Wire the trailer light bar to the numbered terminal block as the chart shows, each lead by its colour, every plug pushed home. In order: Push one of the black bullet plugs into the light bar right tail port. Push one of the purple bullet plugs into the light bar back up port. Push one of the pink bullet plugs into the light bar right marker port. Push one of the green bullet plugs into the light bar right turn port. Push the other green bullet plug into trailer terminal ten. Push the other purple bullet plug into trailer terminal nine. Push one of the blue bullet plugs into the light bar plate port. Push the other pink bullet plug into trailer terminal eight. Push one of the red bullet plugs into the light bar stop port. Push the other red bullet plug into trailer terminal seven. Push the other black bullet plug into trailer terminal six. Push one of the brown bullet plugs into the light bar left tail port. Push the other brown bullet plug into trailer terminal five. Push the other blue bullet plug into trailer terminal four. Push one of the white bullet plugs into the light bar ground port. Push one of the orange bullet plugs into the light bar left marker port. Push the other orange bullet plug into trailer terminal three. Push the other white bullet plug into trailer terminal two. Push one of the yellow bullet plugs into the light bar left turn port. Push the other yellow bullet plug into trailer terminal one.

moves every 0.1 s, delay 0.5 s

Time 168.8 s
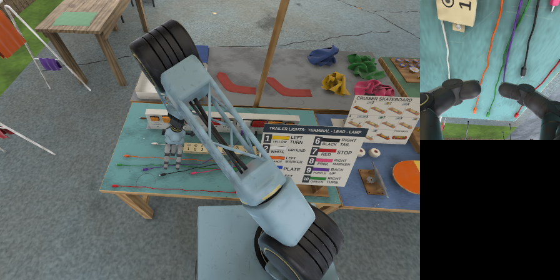C557 R446737389472596492512495401023t500475658i530625657m500522660r470625657e476567344 E498557

R430508487
R433507487
R439507488
R454505491
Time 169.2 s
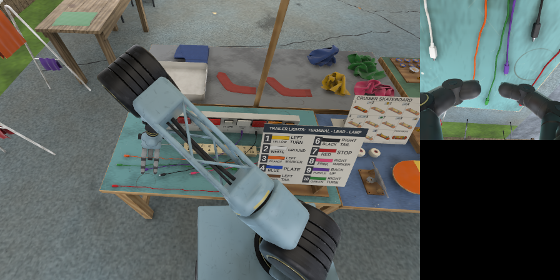C557 R417739383472596492512495401023t500475658i530625657m500522660r470625657e461575332 E498557

R476502496
hold
hold
hold
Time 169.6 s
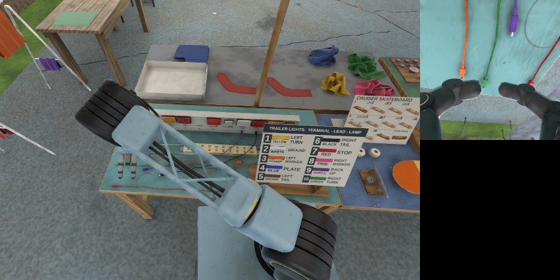C557 R389742378472596491513495401023t500475658i530625657m500522660r470625657e448587321 E498557

R501517502e502511510
R501534503499500501500e501526515
R503546504e500536516
R501543504e499536513
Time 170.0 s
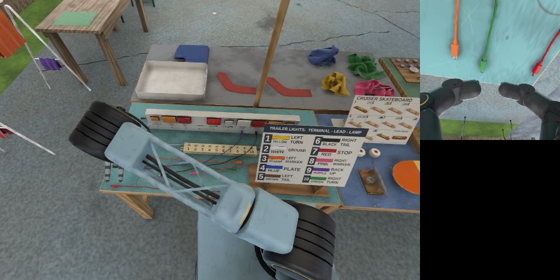C557 R377744376472596492513495401023t500475658i530625657m500522660r470625657e443594316 E498557

R497533501
R494521500
R495509500
R498503499
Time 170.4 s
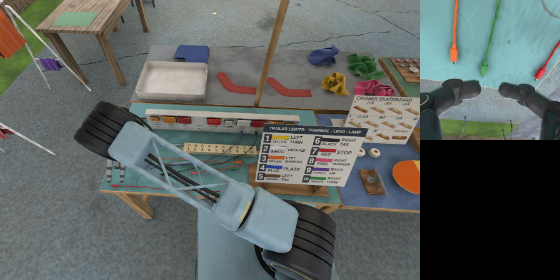C557 R377750376472596492513495401023t500475658i530625657m500522660r470625657e443599319 E498557

R500499500
hold
hold
R500500500
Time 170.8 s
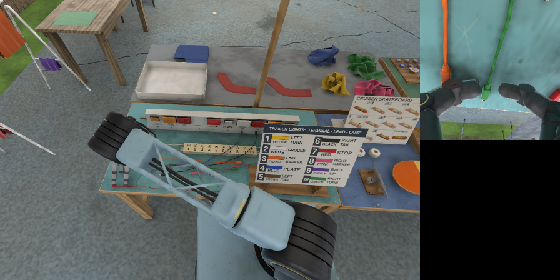C557 R376764377471595491513495401023t500475658i530625657m500522660r470625657e443611322 E498557

R499501500
R499503499
R498503499
R498504499
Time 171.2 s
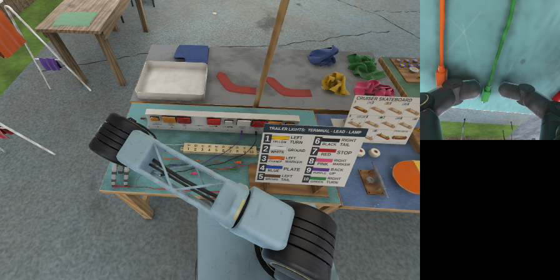C557 R376765377471595491513495401023t500475658i530625657m500522660r470625657e443612322 E498557

hold
R500503499t500502501m500496500
Rt500504501m500495500
Rm500495500
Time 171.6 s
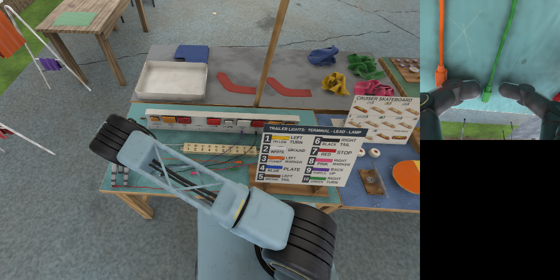C557 R375765377471595491513495401023t500476657i530625657m500522660r470625657e442613322 E498557

Rm500495500
Rt500503501m500495500
Rm500495500
Rt500503501m500495500
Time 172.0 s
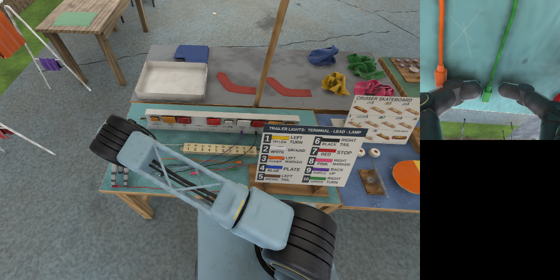C557 R375765377471595491513495401020t500477657i530626656m500520660r470625657e442613322 E498557

Rt500503501m500495500
Rt500504501m500495500
Rt500501501m500499500
R499504499t500503498i500497502m500493496r500498502
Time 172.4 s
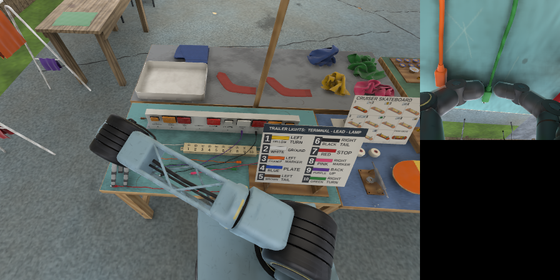C557 R375765377471595491513495401011t500480657i530626656m500514660r470625657e442613322 E498557

Rt500506497i500494506m500488493r500493506
Rt500509495i500493506m500483490
Ri500493506r500492506
Ri500492506r500492506
Ri500492506r500492506
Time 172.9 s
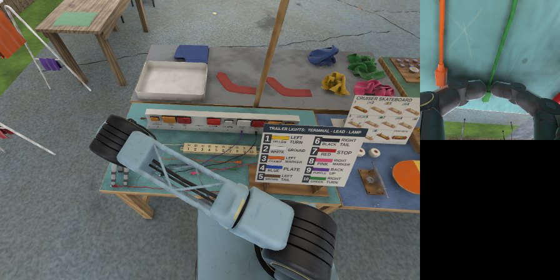C557 R375765377471595492513495401005t500483658i530626656m500511661r470625657e442613322 E498557

Ri500492506r500492505
R500504499i500492506r500492505
Rr500492505
R499502499t500510495r500492505
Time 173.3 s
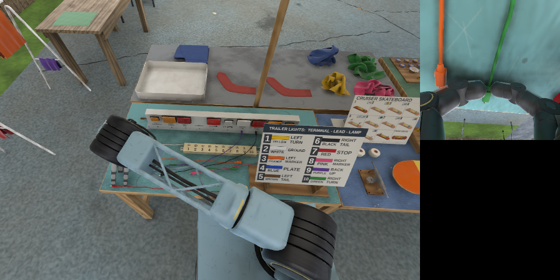C557 R375765377471595491513495401005t500483657i530622659m500511661r470618663e442613322 E498557

R492491500
R484477500502501501500i500492506r500492504
R478456501502501503500i500492505m500483490r500495503
R479440500502502506500t500507496i500492505m500488493r500496502
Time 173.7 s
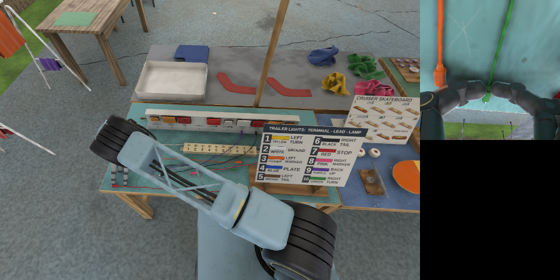C557 R375765377471595491513494401004t500483657i530620661m500511661r470608669e442614322 E498557

R485431501503503510500t500506497i500492505m500489494r500496502e505444485
R492430500503504514500t500505498i500492505m500491495r500497501e506441478
R497435500504505517500i500492505e513441487
R499441501504506518500t500506497i500492504m500490494r500498500
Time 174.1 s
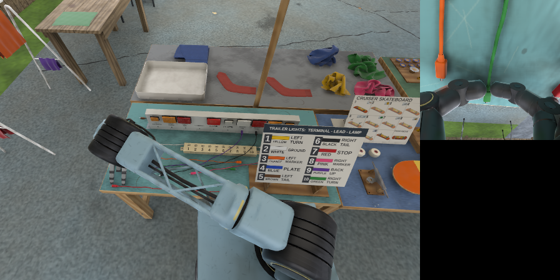C557 R372761377471595491513494401004t500483658i530613666m500510661r470601674e442612320 E498557

R502448502504507517500t500507496m500489493
R502453501504506516500t500508495m500487492e535454520
R501459499504506514500t500507496i500497501m500489493e534462521
R501461499503506514500t500505497m500492495r500499501e525469510
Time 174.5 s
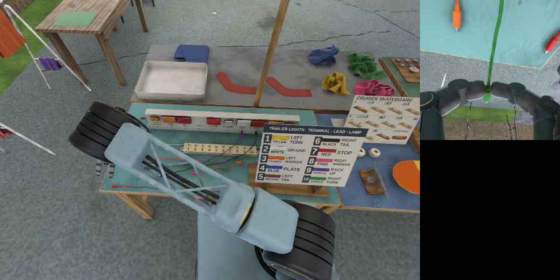C557 R365736377459591495509499400004t500483658i530604672m500510661r470597676e443592314 E498557

R502459499504506514500m500491495
R502453498505506515500r500500501
R502448498506507516500t500507496m500490494
R504441500506509515500m500488493r500501500e511469473
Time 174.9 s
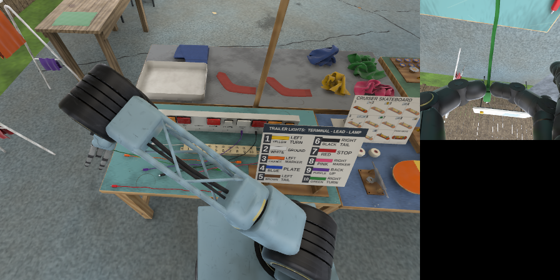C557 R364714377438579505499506400004t500483658i530596676m500510661r470594676e454570317 E498557

R505433500505510514500t500508495m500486492
R506426499504510510500t500509495m500485491r500500499
R507424498503510505500t500510494m500484490r500500499
R507425498500509499500
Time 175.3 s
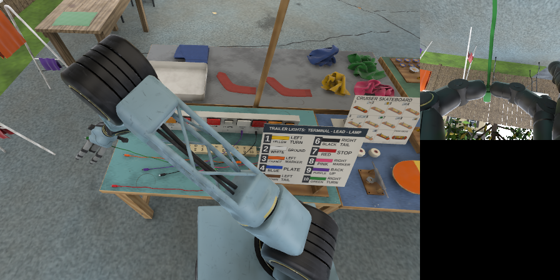C557 R365697377426565515489511401004t500483658i530594676m500510661r470594677e461558316 E498557

R506429498497508495500
R507439501496506493500
R504459501496504493500
R502477501497502495500
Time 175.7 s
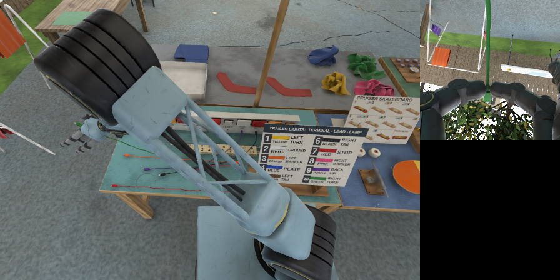C557 R367671377418549529474514404004t500483658i530594676m500510661r470595677e468543305 E498557

R500487500498501496500m500485491r500499501
R501487500498500497500t500509495m500486492
R502487500498501497500t500506497i500499501m500491495r500498501
R502486501497501497500r500499500
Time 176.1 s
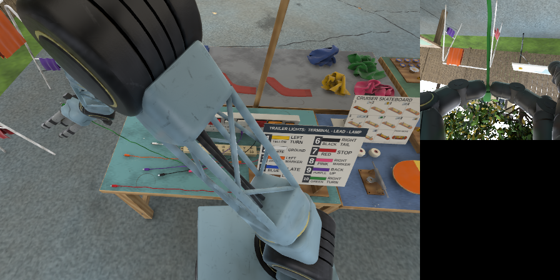C557 R369643377424553537465514407004t500483658i530594676m500510661r470595676e484526296 E498557

R501487500497501497500t500505497m500492496
R502487501498501497500i500501500m500491495r500501500
R502487500498500497500i500501499m500492495
R501486499498500497500
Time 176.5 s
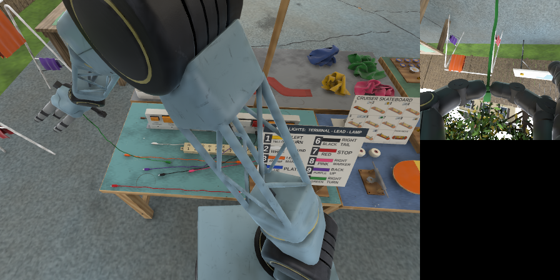C557 R370636377428559537464513408004t500483658i530594676m500510661r470595676e492522298 E498557

R502486501498501497500
R502484501497501496500
R502481500496501495500e521503524
R503477501495501494500t500506496m500491495e518502520
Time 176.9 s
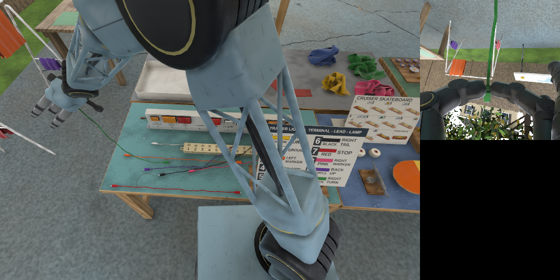C557 R371631377431563536462512408004t500483658i530594677m500510661r470594676e500520304 E498557

R502476500494500494500t500507496m500490494e512501513
R502476499494500493500t500506496m500491495
R502477499495501493500t500507496m500490494
R502474501495501493500t500508495m500488493e500500499
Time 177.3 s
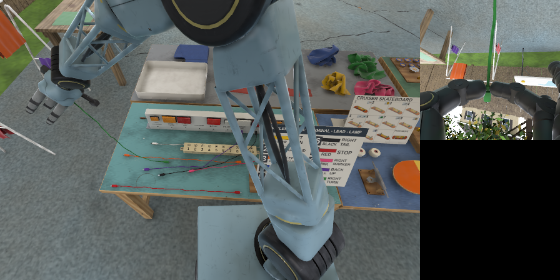C557 R371625377435567535462511408004t500483658i530594676m500510661r470594677e508520314 E498557

R503463501493501490500t500509495m500487492e493500494
R504451500490501487500t500510494m500485491e486501491
R505445500488501486500m500484490e478504491
R504447500488501486500e473510498
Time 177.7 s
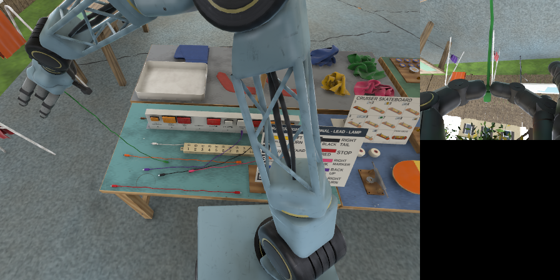C557 R372616377441575531462508408004t500483658i530594676m500510661r470594677e514521320 E498557

R511458498489504487500
R530478494491513491500
R549495490495521494500
R561500485499525497500
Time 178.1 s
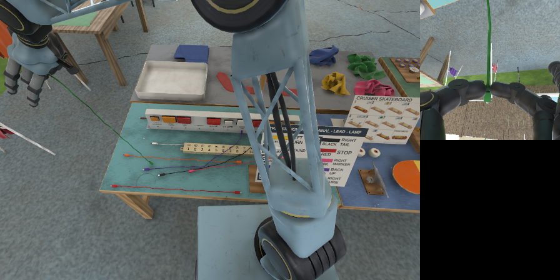C557 R374602377452584524461504408004t500483658i530594676m500510661r470594677e512521318 E498557

R561501483500525499500
R558503486501525499500
R557504488501525499500
R558503487501525499500
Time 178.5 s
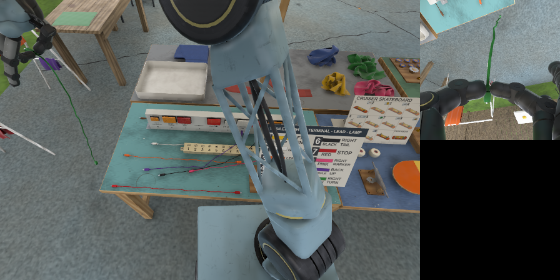C557 R380587376468594513455497411004t500483658i530594676m500510661r470594677e507522316 E498557

R558502485500525499500
R558502486500525498500
R557503487500525498500
R557503487500525498500
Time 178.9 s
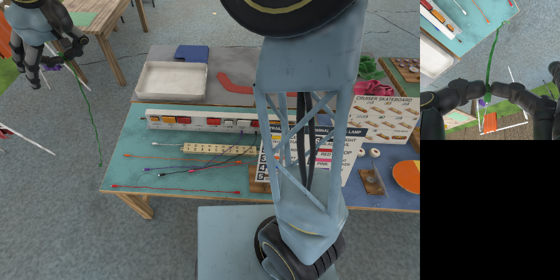C557 R403587371475594523427497431004t500483658i530594676m500510661r470594677e521510300 E498557

R557503486500525498500
R557503486500525498500
R549508489500522498500
R528519494500513498500
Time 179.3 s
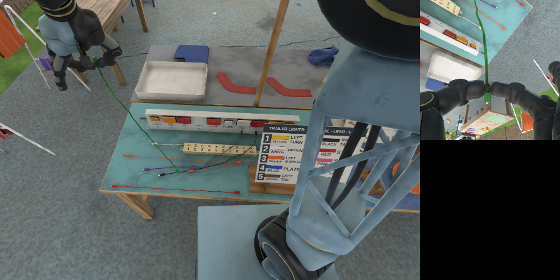C557 R427589366485594531408498460004t500483658i530594676m500510661r470594677e533504283 E498557

R511534499
R506550503
R516558505m500486492
R531558507t500511493m500484490
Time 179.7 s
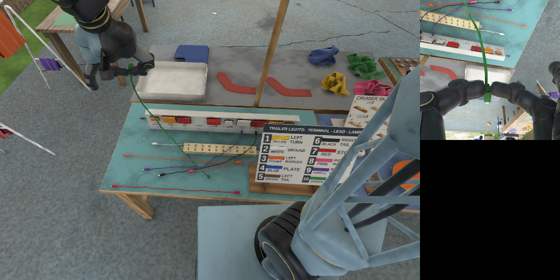C557 R450590360497594534400499494004t500483658i530594676m500510661r470594677e543501270 E498557

R542555510
R546553513
R546553515
R545553517
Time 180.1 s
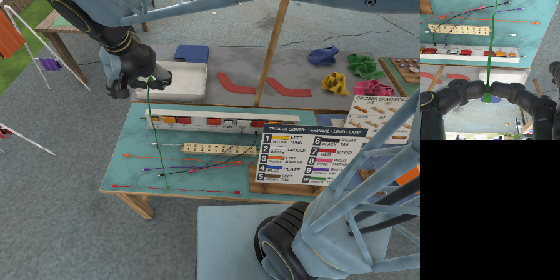C557 R459602359503594535400501506004t500483658i530594676m500510661r470594677e545501268 E498557

R544554519
R543554520
R542555521
R542554523
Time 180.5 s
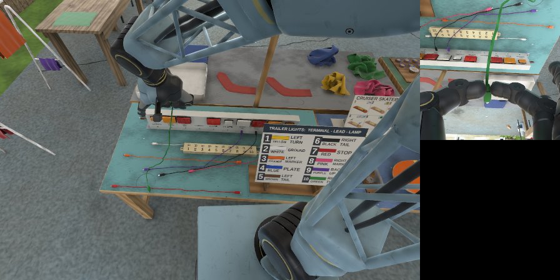C557 R473625363503594534400501506004t500483658i530594676m500510661r470594677e544501271 E498557

R541553525
R541552528
R541552529500501499500
R541551532498502499500
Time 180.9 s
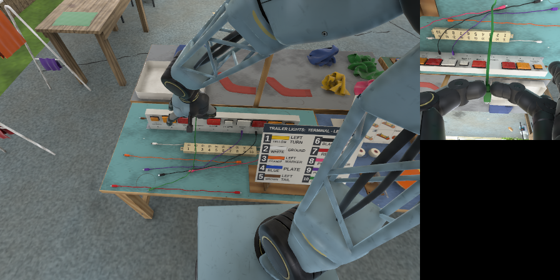C557 R490647370503594534400501505004t500483658i530594676m500510661r470594677e541502281 E498557

R540549534497503499500
R542548536496503499500
R543547535497502500500
R546545534498500502500
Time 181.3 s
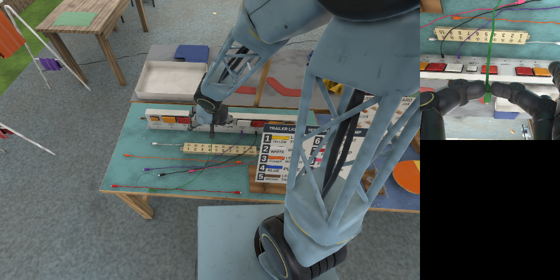C557 R507668379502594534400501505004t500483658i530594676m500510661r470594677e536507299 E498557

R550543531499499503500
R555539529500498504500
R559535526502498504500
R562530523503499505500
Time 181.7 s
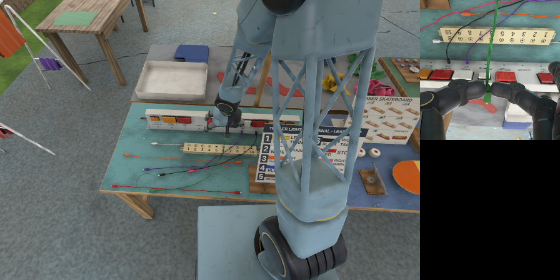C557 R523689392505596529400502509004t500483658i530594676m500510661r470594677e532518323 E498557

R565526519504499505500
R569521515505499505500
R562515510505499504500
R536507506
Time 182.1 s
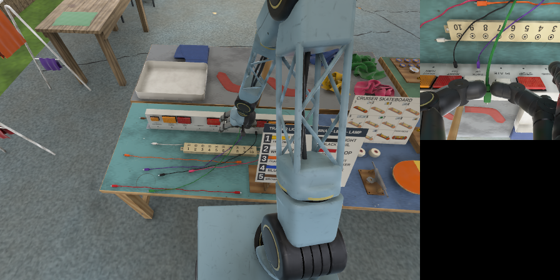C557 R542706404501597526400499508004t500483658i530594676m500510661r470594677e543531345 E498557

R511502502t500510494m500485492
Rt500508495m500488493
Rt500506496i500499501m500491495r500499500
Rm500492495
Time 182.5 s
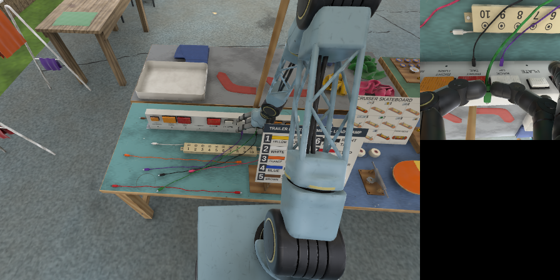C557 R567718412494595530401492507004t500483658i530594676m500510661r470594677e562542355 E498557

hold
Rt500505497r500501499
R509503501501500501500
R533513503502499503500
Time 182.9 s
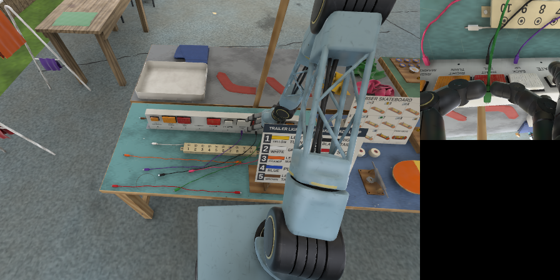C557 R576720413492594532401489506004t500483658i530594676m500510662r470594677e569545357 E498557

R550528504502498504500i500501499
R547546504502497506500
R531558503502496506500t500507496m500489494r500501500
R517565504501495505500t500508495m500488492
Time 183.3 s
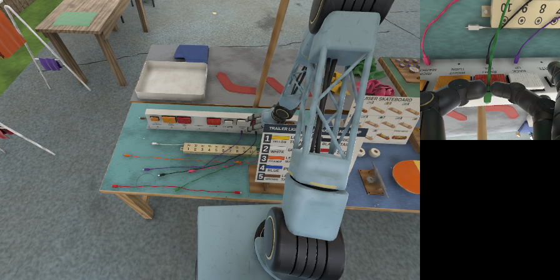C557 R576720414492594532401490506004t500483658i530594677m500510662r470593677e568544357 E498557

R512562507501496504500t500509495m500486492
R507552509501497503500t500510494m500485490
R504536510m500484490
R500518507
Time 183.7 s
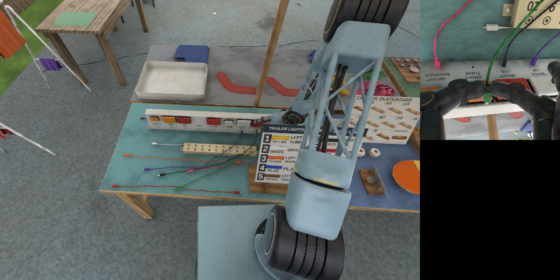C557 R589730415486593534401484503004t500483658i530594677m500510662r470594676e582555362 E498557

hold
Rm500483489r500499500
Rt500507496i500499501m500487492
R499500500t500505497m500490494r500499501
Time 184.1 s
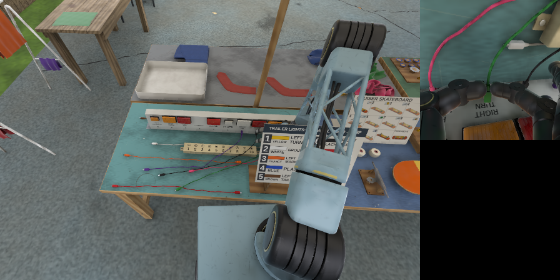C557 R595754417478592534403478498004t500483658i530595676m500510662r470595676e593578371 E498557

R499499502500503500500
R499498504499506501500
R499498506499506501500
R499500506
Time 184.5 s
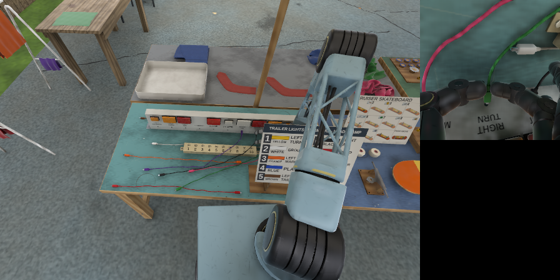C557 R596758419478591534403478497004t500483658i530595676m500510662r470595676e593583373 E498557

R499502506
R499503506
hold
Rt500506497i500500499r500501499
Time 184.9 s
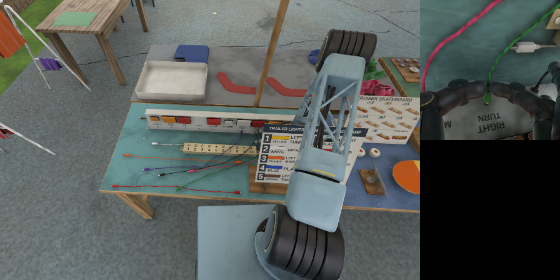C557 R595758420479591535403477501004t500483658i530594677m500510662r470594677e593583373 E498557

Rt500507497m500489493
Rt500508496m500487492
hold
R500500501t500505497i500500501m500490494r500499500
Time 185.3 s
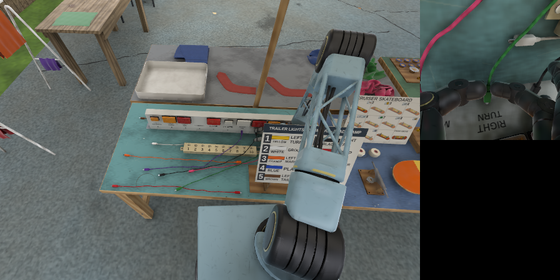C557 R595759422480592535403477504004t500483658i530594677m500510662r470594677e593583373 E498557

hold
Rt500506497
Rm500489493r500501500
R500499500t500508496m500487492
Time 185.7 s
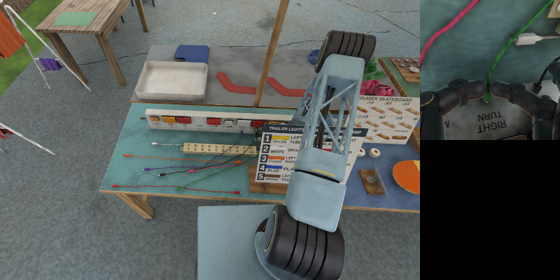C557 R595759423480592535403477504004t500483658i530594676m500510662r470595676e593584373 E498557

R500498497500501499500t500509495m500485491
R501497496m500486492
R501497498t500506497i500499500m500490494r500499500
R502498500499500500500
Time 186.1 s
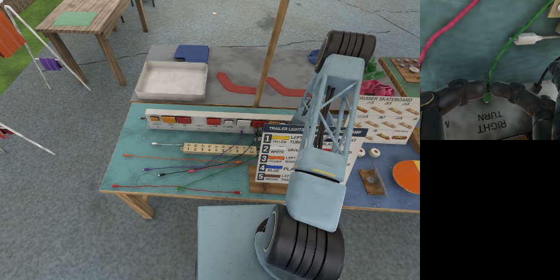C557 R595759423480592535403477504004t500483658i530595677m500510662r470593676e593584374 E498557

R501499502
R500500503i500501500
R499501503r500501500
hold
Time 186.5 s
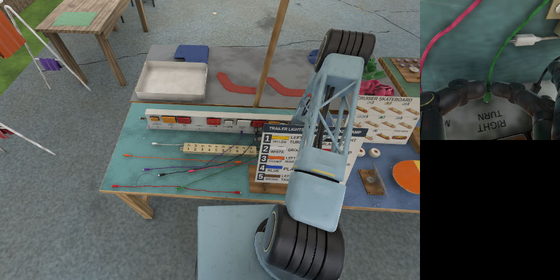C557 R595758422480592535403478504004t500483658i530594677m500510662r470595676e592583373 E498557

R500500502t500507496m500488493
R500500502t500508496m500486492
Rt500509495m500485491
Rt500510495m500484490
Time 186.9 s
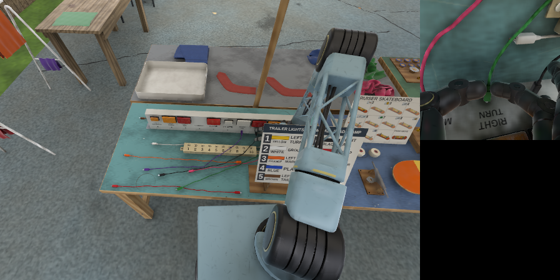C557 R595758422480592534403478504004t500483659i530594677m500510662r470594676e593582373 E498557

Rt500511494m500482489
R499500504
R499500506
hold
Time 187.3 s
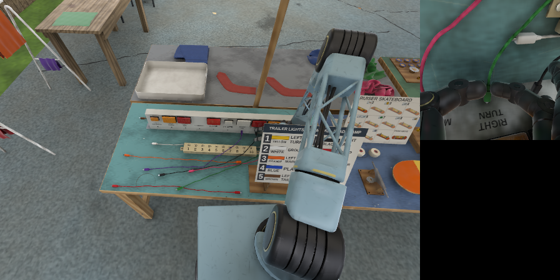C557 R596758422480592534403478504004t500483659i530595677m500510662r470595676e593583373 E498557

R500499506
R500499506
R500500507
R500500507501497500500
